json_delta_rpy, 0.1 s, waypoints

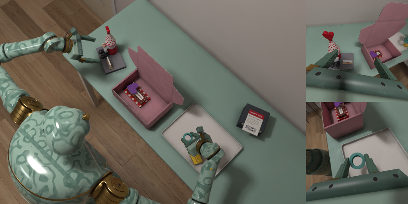R 515 -295 94, 14 64 -76, 97 -23 -1, 44. L 507 289 235, 67 -47 -58, -58 -81 -1, 110. Base. Camera 122 -410 1439, 29 25 -93, 67 -75 1

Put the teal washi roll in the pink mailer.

{"right": {"position": {"x": 1.7, "y": 50.9, "z": 13.0}, "rotation": {"roll": 0.3, "pitch": 0.3, "yaw": 3.6}, "grip": 0.38}, "left": {"position": {"x": -0.2, "y": -0.1, "z": 0.5}, "rotation": {"roll": -0.6, "pitch": 0.1, "yaw": -0.3}}, "base": {"forward": -0.1, "left": 0.0, "turn_left": 0.0}}
